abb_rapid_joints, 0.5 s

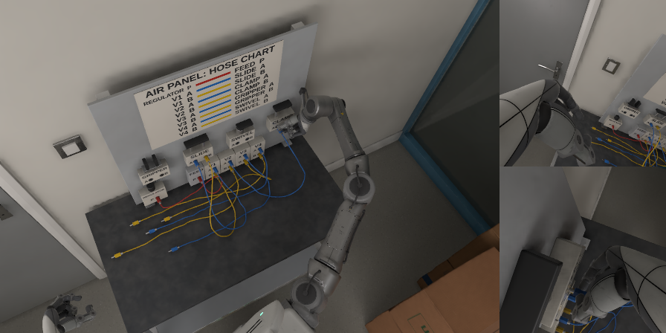R joints 81 92 -81 49 -57 85 -87, 629 -623 214, 50 68 -53, -14 -54 -83, 0, tips 18 40 122, 21 62 123, 7 48 68, -11 47 60. L joints 99 110 -61 108 -53 60 -116, 462 277 449, 15 -79 -59, -97 -24 8, 13, tips 16 -30 122, 18 -72 123, 7 -47 80, -11 -43 71. Torso joints 526. Base. Camera 10 137 1598, 36 -35 -87, -67 -75 2
T_ROB_R: MoveAbsJ [81.1,92.3,-80.7,49.2,-57.1,85.1,-87.3], vmax, fine, tool0;
T_ROB_R: g_MoveTo 0.0;
T_ROB_R: Set_thumb [18.0,40.5,122.1];
T_ROB_R: Set_index [20.9,62.1,123.2];
T_ROB_R: Set_middle [7.1,48.5,67.6];
T_ROB_R: Set_ring [-10.8,46.6,60.3];
T_ROB_L: MoveAbsJ [99.1,110.0,-61.2,108.2,-52.8,60.0,-115.6], vmax, fine, tool0;
T_ROB_L: g_MoveTo 13.1;
T_ROB_L: Set_thumb [16.2,-29.9,122.5];
T_ROB_L: Set_index [18.1,-71.6,123.4];
T_ROB_L: Set_middle [7.0,-46.8,79.8];
T_ROB_L: Set_ring [-10.9,-43.4,71.0];
Set_torso [525.9];
Set_base [0.0,0.0,0.0];

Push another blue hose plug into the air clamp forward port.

T_ROB_R: MoveAbsJ [81.4,90.7,-80.7,46.6,-57.3,85.4,-88.0], vmax, fine, tool0;
T_ROB_R: Set_thumb [25.0,71.5,105.1];
T_ROB_R: Set_index [25.5,33.9,102.0];
T_ROB_R: Set_middle [7.1,49.3,67.3];
T_ROB_R: Set_ring [-10.8,46.3,60.7];
T_ROB_L: MoveAbsJ [99.1,109.9,-61.3,108.2,-52.9,59.9,-115.6], vmax, fine, tool0;
T_ROB_L: g_MoveTo 13.0;
T_ROB_L: Set_thumb [16.5,-29.8,122.5];
T_ROB_L: Set_middle [7.0,-46.9,79.3];
T_ROB_L: Set_ring [-11.0,-44.2,70.5];
Set_base [0.2,-0.1,0.0];
